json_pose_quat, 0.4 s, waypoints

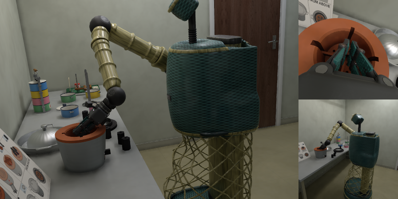R 694 198 150, 78 -1 -62, -1 -100 0, 7. Base. Camera 686 1503 639, -23 -93 -27, -96 26 -8
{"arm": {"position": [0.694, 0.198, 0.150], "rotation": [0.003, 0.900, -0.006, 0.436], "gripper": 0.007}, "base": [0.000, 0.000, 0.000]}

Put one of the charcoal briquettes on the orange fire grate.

{"arm": {"position": [0.694, 0.198, 0.147], "rotation": [0.004, 0.900, -0.006, 0.435], "gripper": 0.026}}
